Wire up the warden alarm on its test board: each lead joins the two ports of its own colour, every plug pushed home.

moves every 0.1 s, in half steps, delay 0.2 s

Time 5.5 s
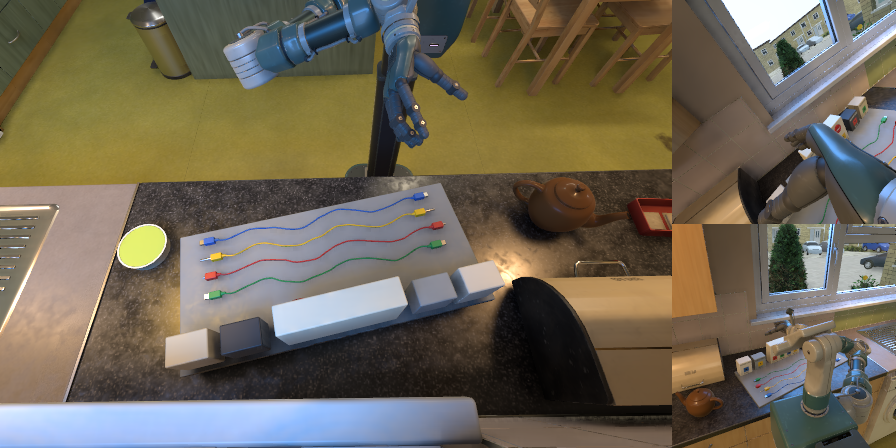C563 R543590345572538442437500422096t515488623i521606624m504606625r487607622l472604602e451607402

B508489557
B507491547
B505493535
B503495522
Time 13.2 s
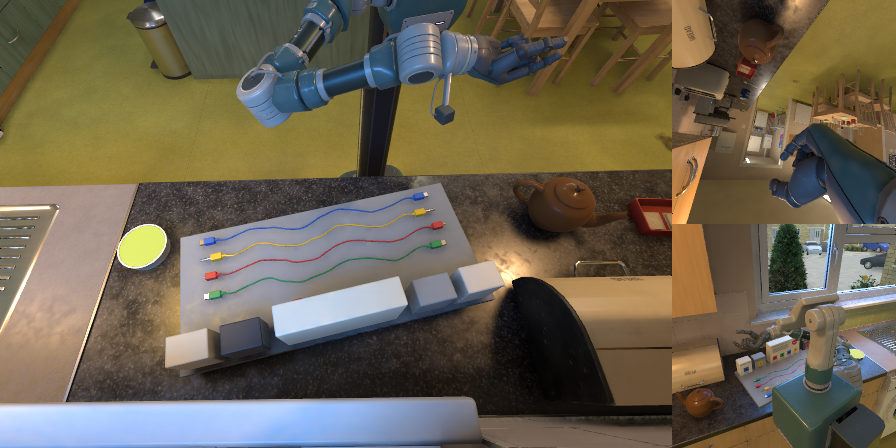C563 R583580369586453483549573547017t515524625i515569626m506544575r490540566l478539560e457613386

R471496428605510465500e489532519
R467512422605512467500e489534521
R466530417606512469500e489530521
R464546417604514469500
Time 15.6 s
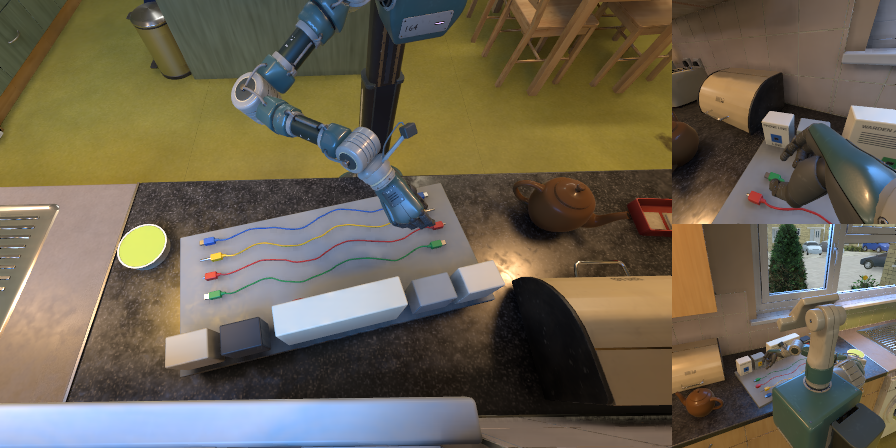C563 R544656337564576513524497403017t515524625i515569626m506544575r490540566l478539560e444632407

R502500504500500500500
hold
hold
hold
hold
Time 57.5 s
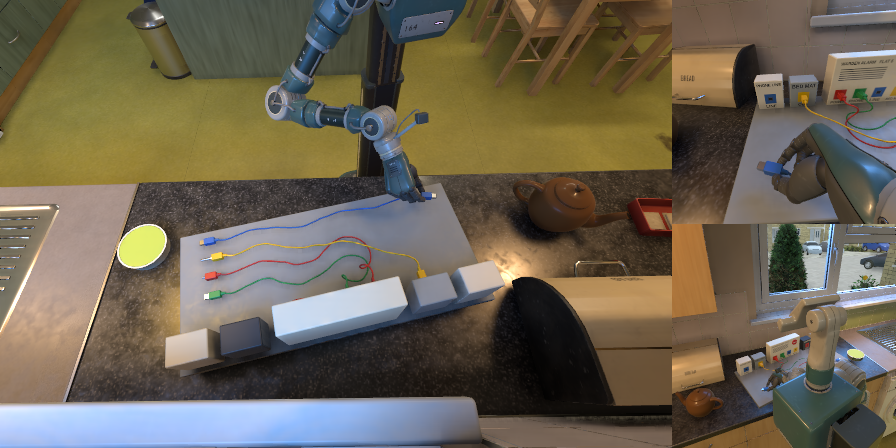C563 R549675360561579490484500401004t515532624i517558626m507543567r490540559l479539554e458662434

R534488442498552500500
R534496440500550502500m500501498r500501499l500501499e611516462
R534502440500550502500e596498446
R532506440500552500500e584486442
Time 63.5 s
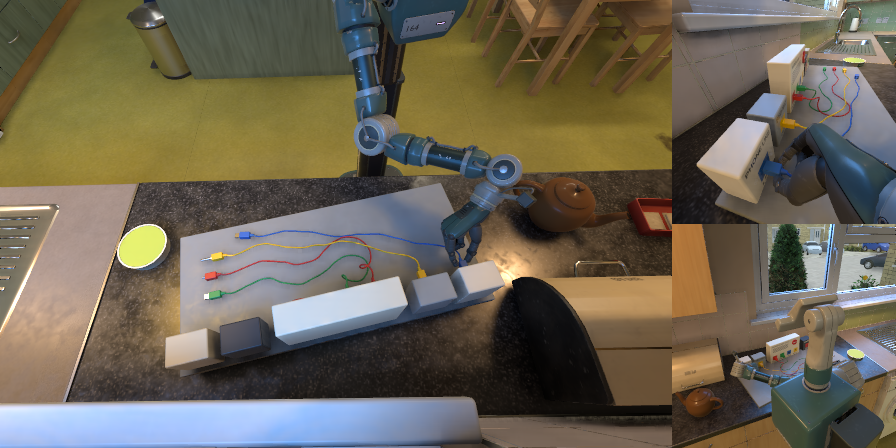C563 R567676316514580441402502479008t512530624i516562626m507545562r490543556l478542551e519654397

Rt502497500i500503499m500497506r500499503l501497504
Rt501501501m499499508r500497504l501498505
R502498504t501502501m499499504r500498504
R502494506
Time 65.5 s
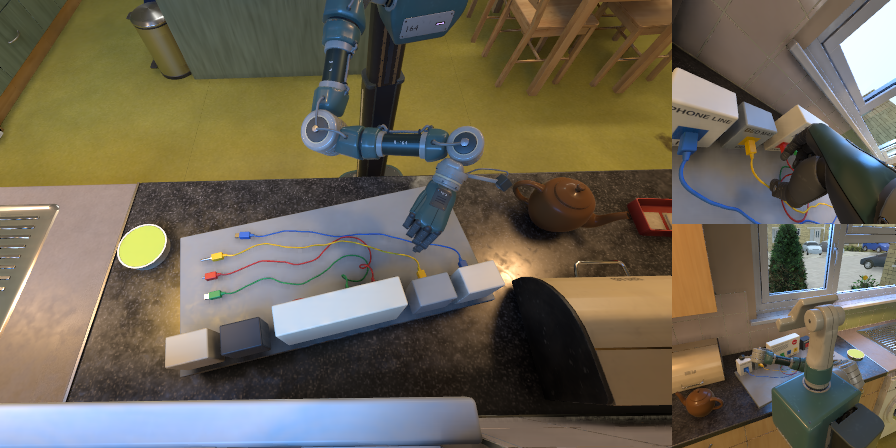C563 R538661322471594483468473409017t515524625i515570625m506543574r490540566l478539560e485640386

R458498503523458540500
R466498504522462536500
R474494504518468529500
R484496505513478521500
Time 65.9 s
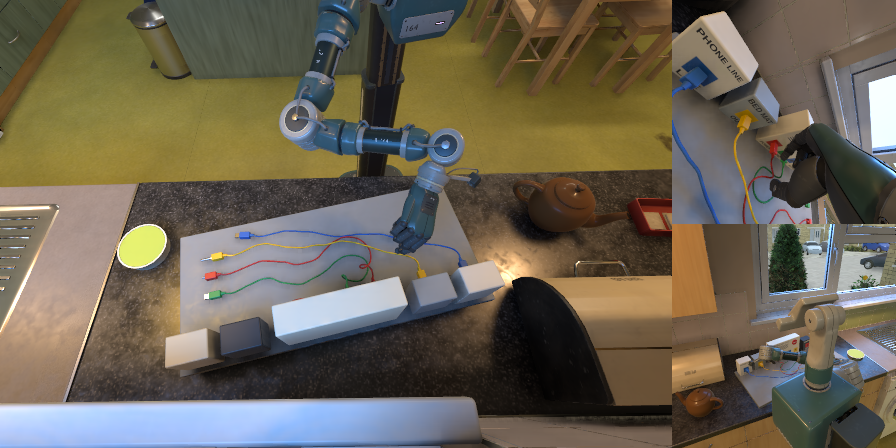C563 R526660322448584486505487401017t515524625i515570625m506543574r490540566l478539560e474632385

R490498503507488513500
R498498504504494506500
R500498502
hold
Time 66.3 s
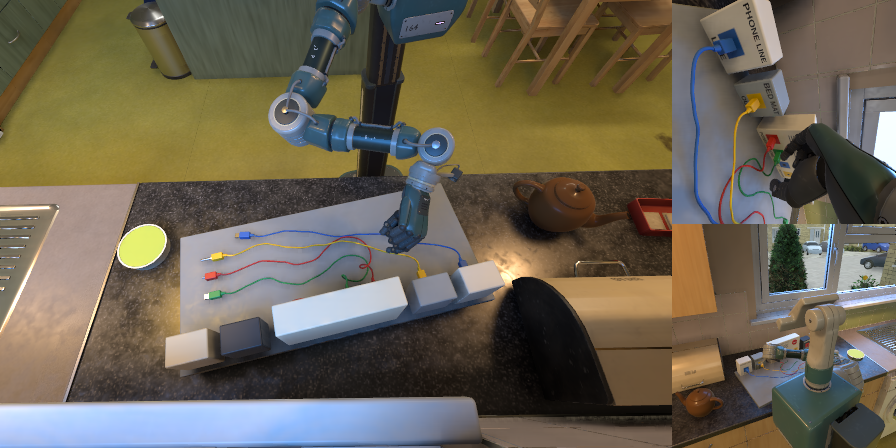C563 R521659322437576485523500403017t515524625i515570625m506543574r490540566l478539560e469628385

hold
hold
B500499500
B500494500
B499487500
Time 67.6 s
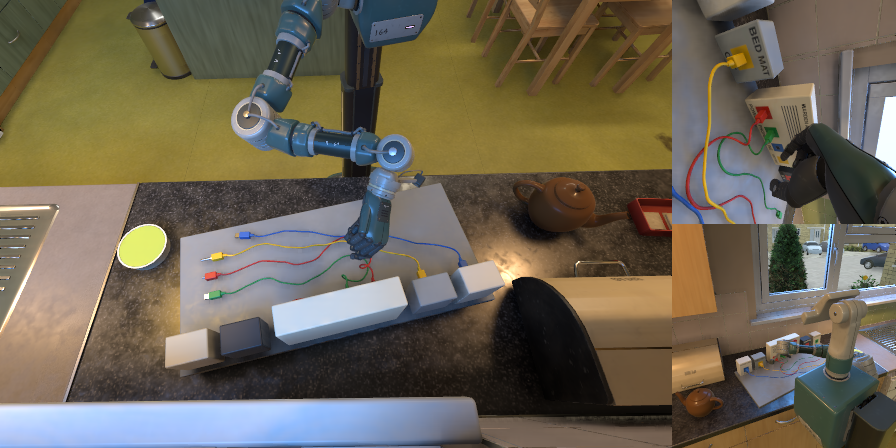C563 R499659318437576485524500403017t515524625i515570625m506543574r490540566l478539560e449628382

B496448500
B496447500
B496447500
B496448499
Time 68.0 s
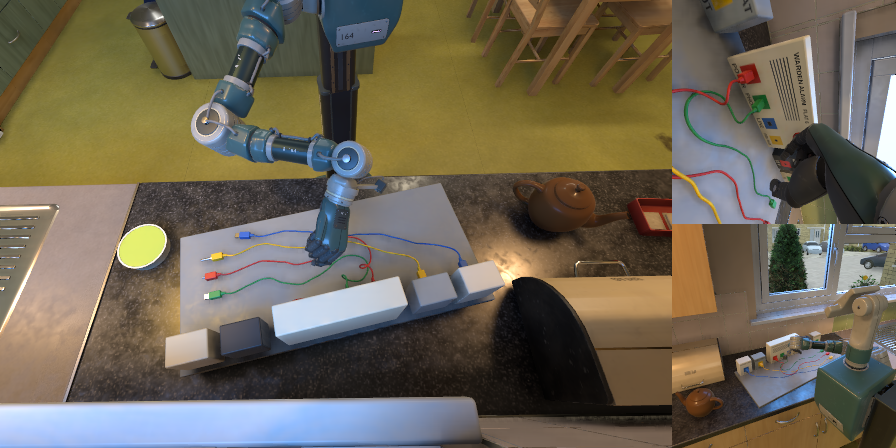C563 R477659314437576485524500403017t515524625i515570625m506543574r490540566l478539560e428628378

B497450499
B497453500
B497456500
B497460500
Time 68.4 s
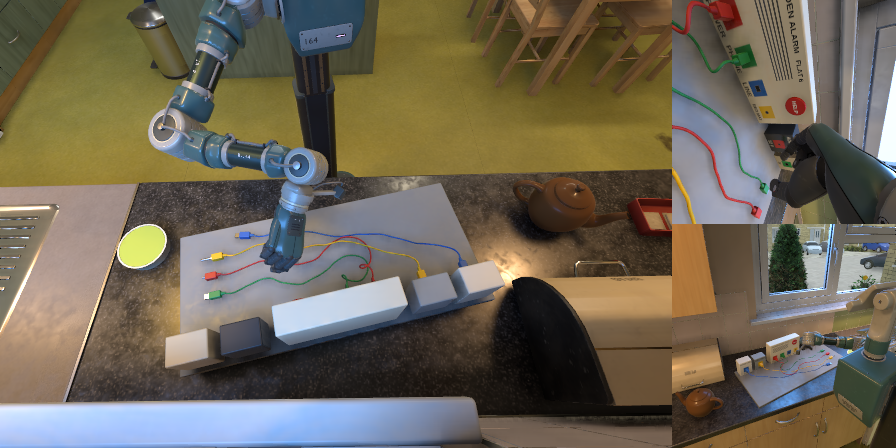C563 R452659310437576485524500403017t515524625i515570625m506543574r490540566l478539560e401628373

B498465500
B498470500
B498476500
B499482500
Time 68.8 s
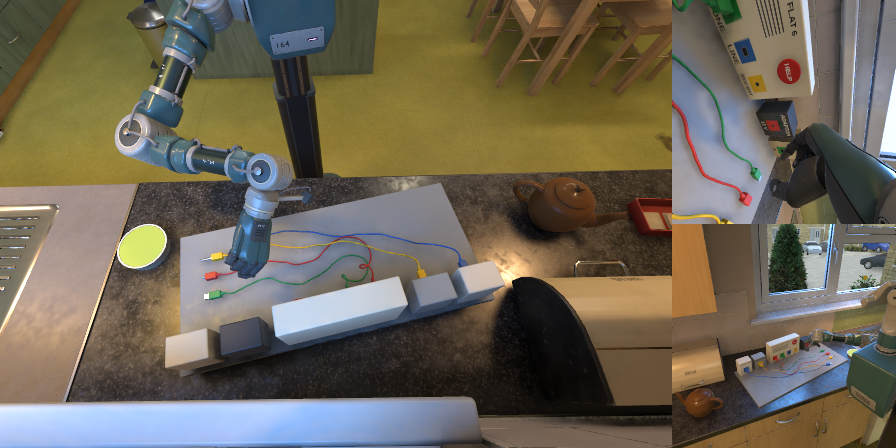C563 R438659308437576485524500403017t515524625i515570625m506543574r490540566l478539560e388628371

B500489500
B500495500
hold
hold
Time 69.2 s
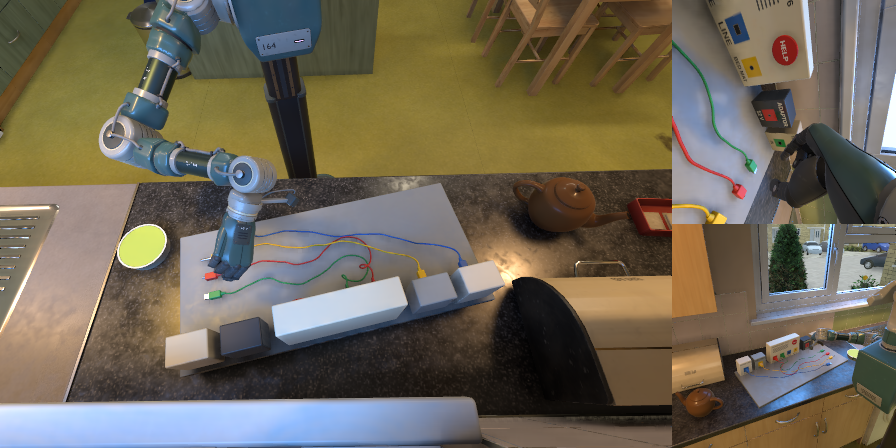C563 R431659306437576485524500403017t515524625i515570625m506543574r490540566l478539560e380628369

hold
hold
R498508502
R498520500
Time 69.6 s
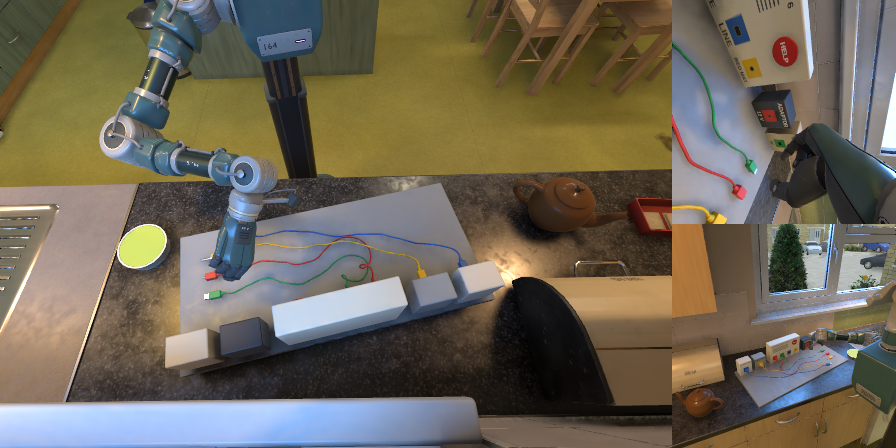C563 R432659306437576485524500403017t515524625i515570625m506543574r490540566l478539560e380628369

R494540500
R492554497
R492554497
R494542500500502500500
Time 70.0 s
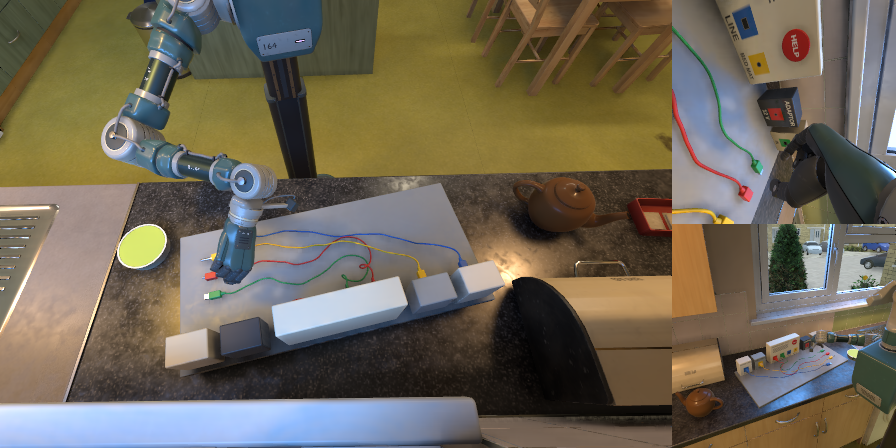C563 R431666306437576485524500403017t515524625i515570625m506543574r490540566l478539560e379630371

R496528502
R498516502
R500506502
hold
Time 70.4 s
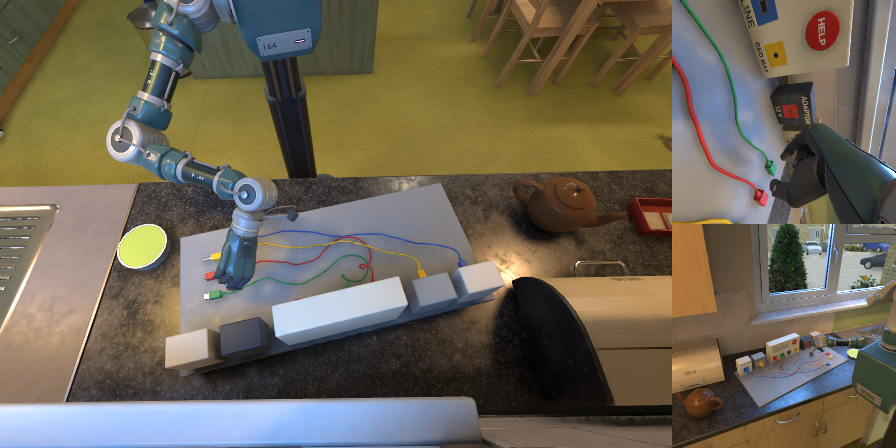C563 R429674305436576485523500403017t515524625i515570625m506543574r490540566l478539560e379634373

hold
R502498502
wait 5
R504498502
hold
hold
hold
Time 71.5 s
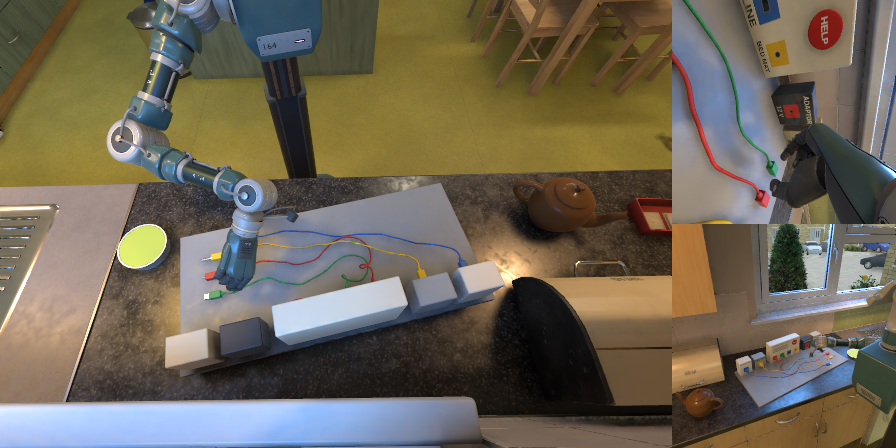C563 R429674305436576485523500403017t515524625i515570625m506543574r490540566l478539560e379634373

R496500496
R491504489
R483510483
R479516479
R477522480
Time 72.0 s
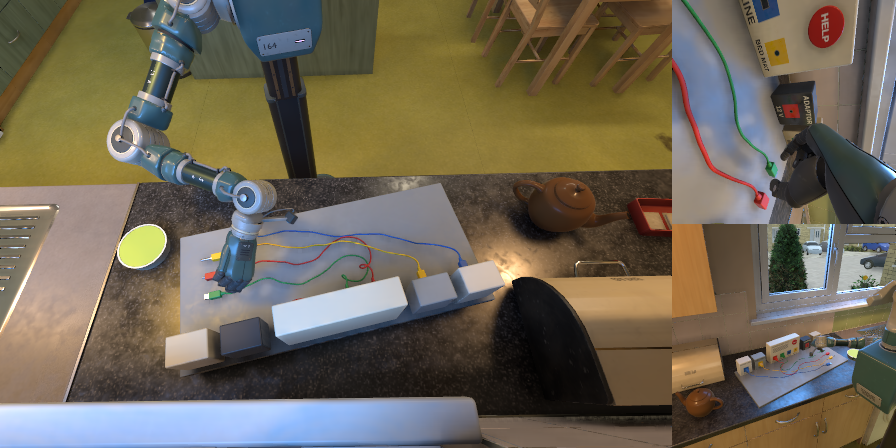C563 R428675304436576485523500403017t515524625i515570625m506543574r490540566l478539560e379634373

R479526487
R482524493e492498503
R488518497t500504500i500498500
R494512498498500500500t500506500i500496500
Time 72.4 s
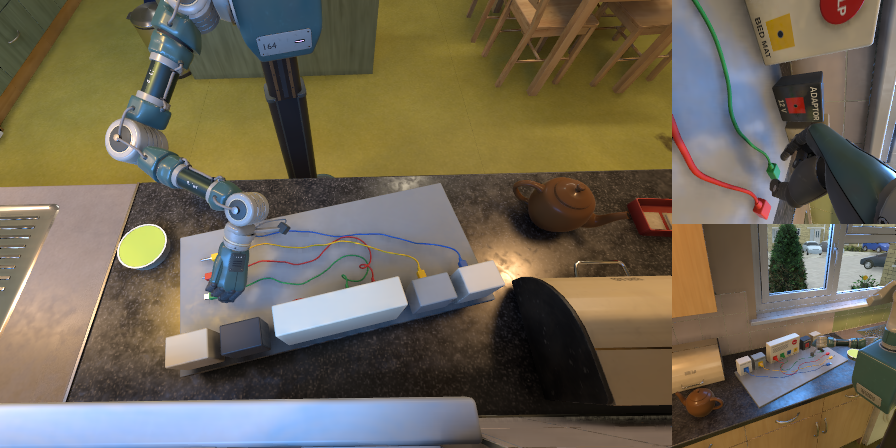C563 R423680299436576486523501403017t515524625i515570625m506543574r490540566l478539560e377634374

R496508500i500496500
Rt500505500i500496500
Rt500505500i500496500
Rt500505500i500495500
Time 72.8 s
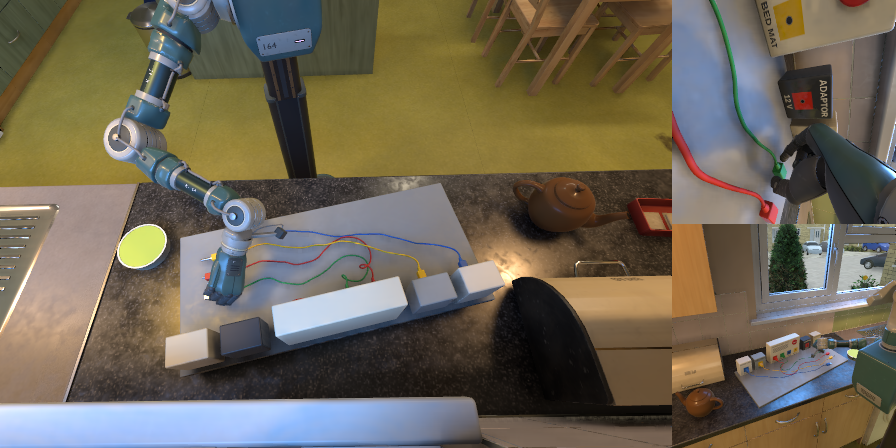C563 R421683298436576485523500403011t515529625i515567625m506543574r490540566l478539560e377634374

Rt500505500i500495500
Rt500501500i500499500
Rt501506498i501495498m500500499l501500499
Rt501511496i502489496m500500497r500500497l501500497
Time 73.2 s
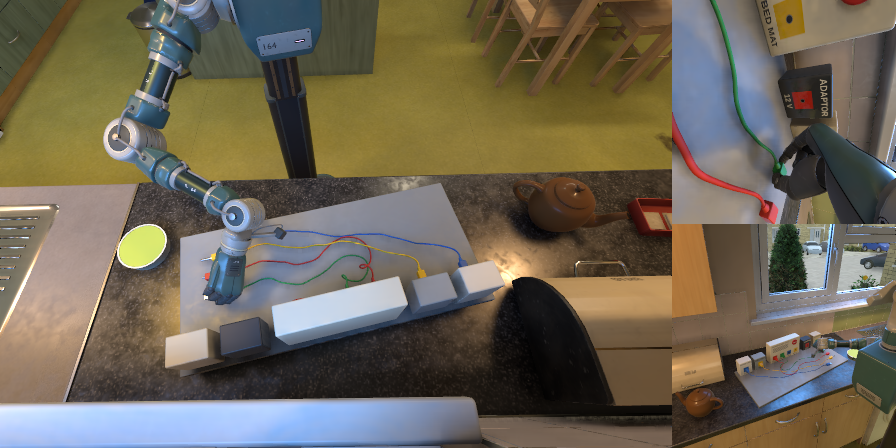C563 R421683298436576485523500403005t515534625i515563626m506544574r490540566l478539560e376634375

R502496504500492500500t501515494i502486495
R502492506500482500500t501514495m500500497r500500497
R499486508500464500500m500500497r500500497l501500497
R497480508500448500500m500500497
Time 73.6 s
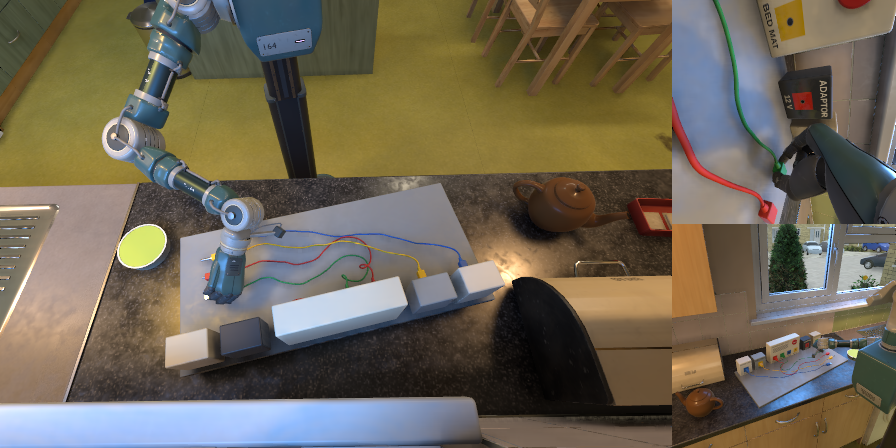C563 R421682298437576481529500404003t515535624i515562625m506544571r490540563l479539557e374633375

R495474508500442500500m500500497r500500497
R496468506500442500500m500500497r500500497l500500498
R496464504500442500500
R494464502498442498500m500500497r500501498l500500498e442442528
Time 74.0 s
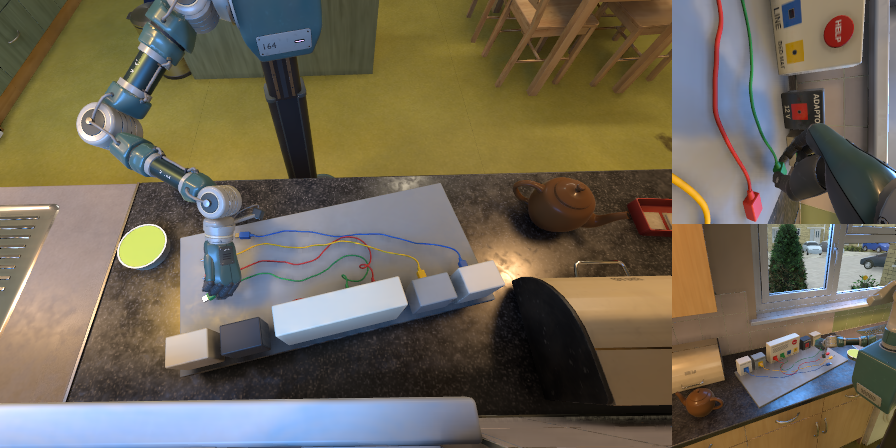C563 R420677298449575458564500423003t515535624i515562625m506544567r490540560l479539554e360626382

R492466497500440498500
R488468495500442500500m500500497r500501499l500501498
R491474489500452498500
R491482487500460498500m500501498r499501499e488452499
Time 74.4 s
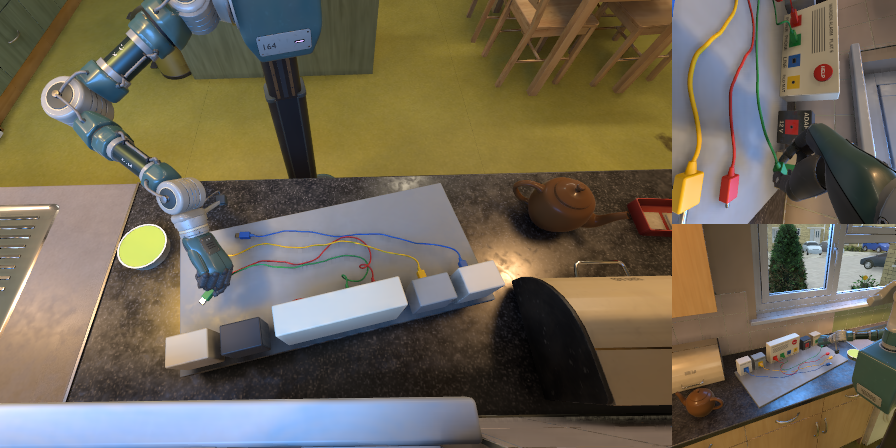C563 R419671297469575442588501453003t515535624i515562625m506544565r490541558l479539552e352617386

R493486487500464498500
R491488487500468500500r499501499l500501500
R493494487500470500500
R497496486498468500500e506516496
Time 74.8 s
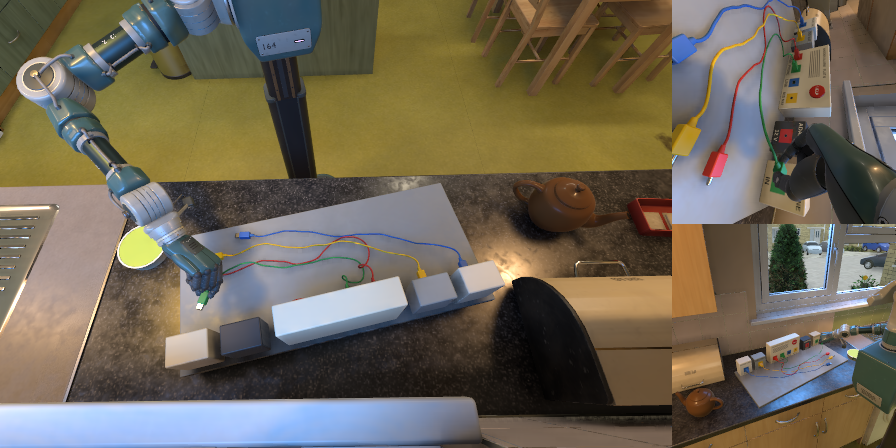C563 R418668294488576436598500481003t515535624i515562625m506545562r490541557l478540551e348607387

R499498486498468500500r500502499e510534497
R501500488500464500500
R501498488500462500500
R503498490500468500500
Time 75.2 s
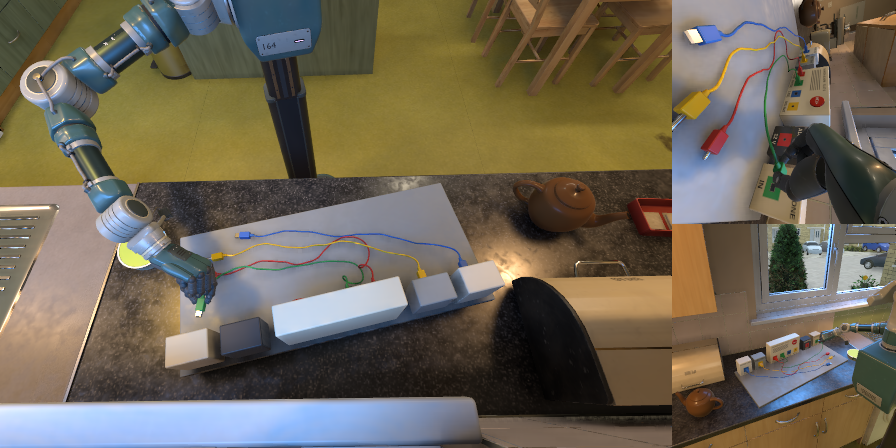C563 R417668290503575434600500504003t515535624i515562625m506545562r490543556l478541551e349608386

R502498494498480500500
R502498500498490500500
hold
R502498504
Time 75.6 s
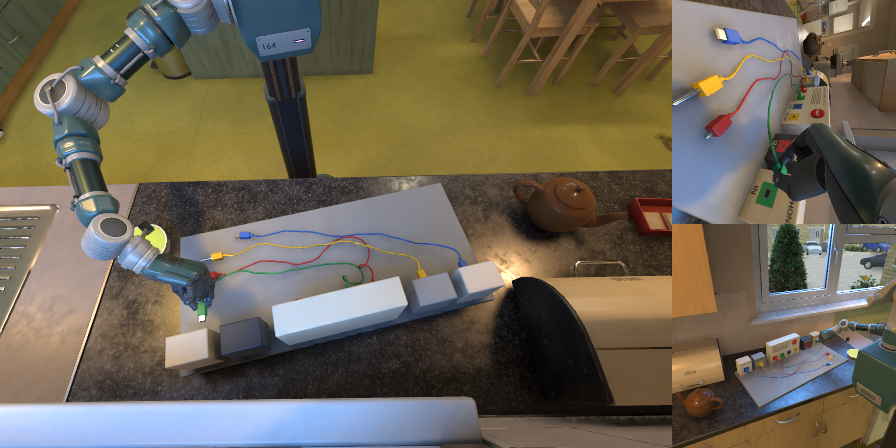C563 R418668288516575436597499524003t515535624i515562625m506545562r490543556l478541551e353613383

hold
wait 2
R496506502
R490514499
R484524497502500500500
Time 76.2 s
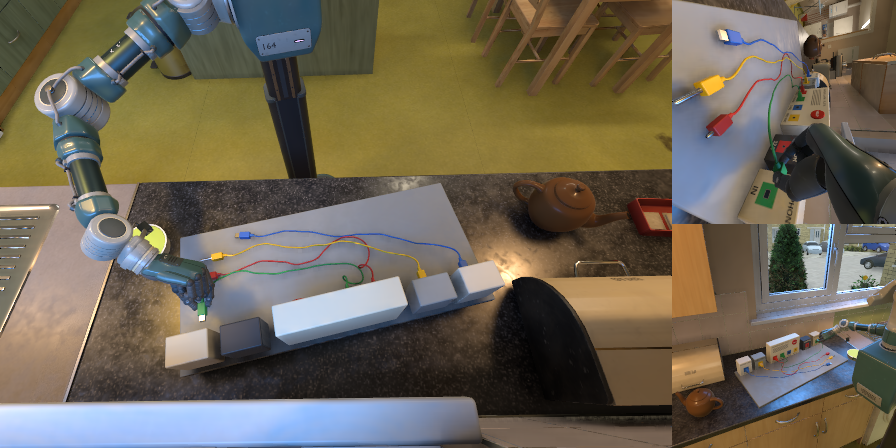C563 R418668288516575436597500524003t515535624i515562625m506545562r490543556l478541551e353613383

R481528491
R485524485502500500500
R491516483502500502500
R499506486
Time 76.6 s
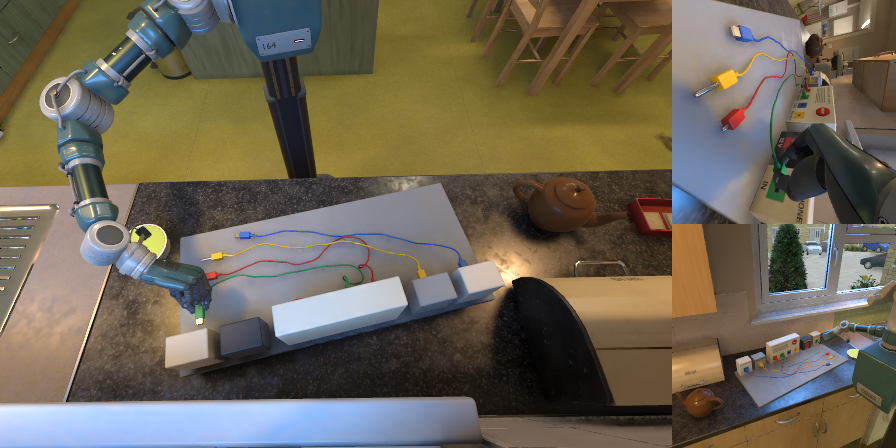C563 R414673286516576437597499524003t515535624i515562625m506545562r490543556l478541551e354616382

R503500490
R504498496500500500500
hold
hold
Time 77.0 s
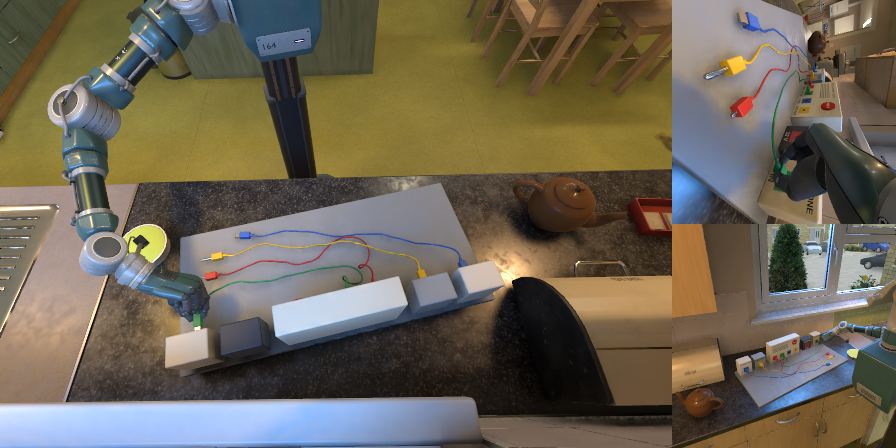C563 R413675283516577438597500524003t515535624i515562625m506545562r490543556l478541551e358617380

hold
hold
R502498500500500498500
R502498498
R502498496500498498500
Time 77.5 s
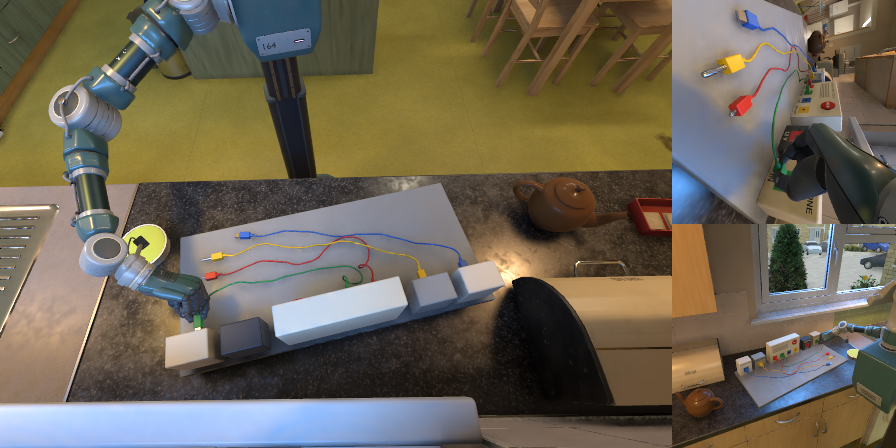C563 R413675283516577438597499524003t515535624i515562625m506545562r490543556l478541551e358617380

R504496494
R504496494
R502498496
R502498494
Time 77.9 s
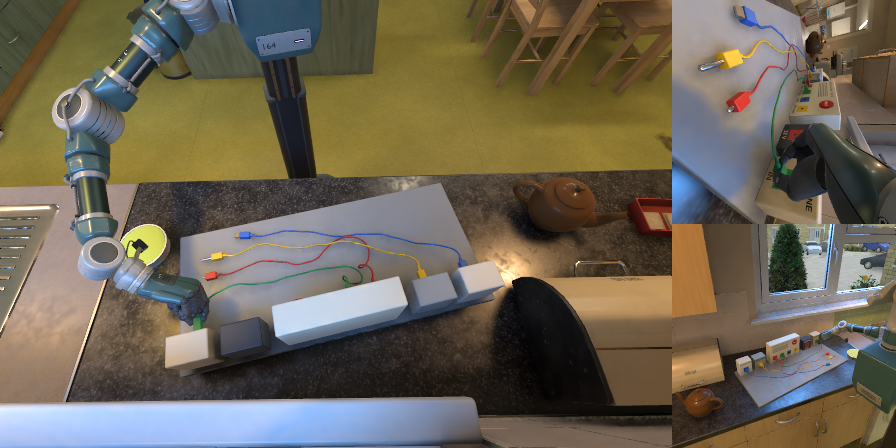C563 R414675281518577438597498525003t515535624i515562625m506545562r490543556l478541551e360618378

R503498492500500502500
hold
hold
R502498498498500500500
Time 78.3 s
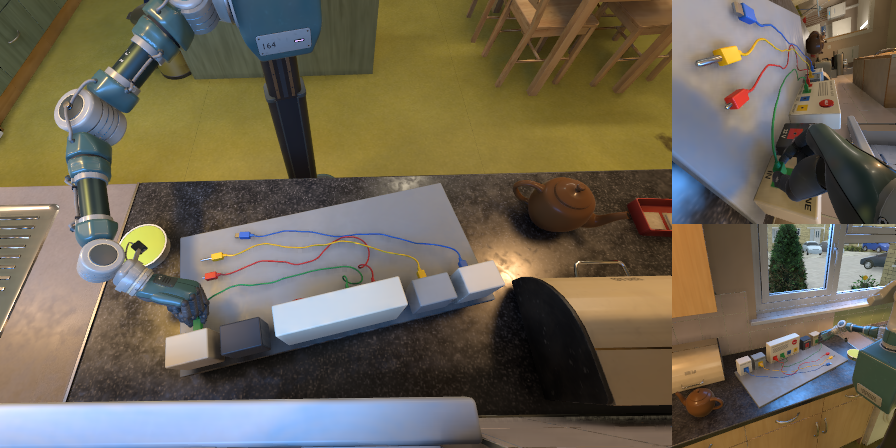C563 R414675280517577439597498525003t516535624i515562625m506545562r490543556l478541551e361618377

hold
hold
R502498498t500516494i503483494m500500501
R502498494500498502500t502526489i505473488r500499501
R503498490498496504500t503531486i506469485
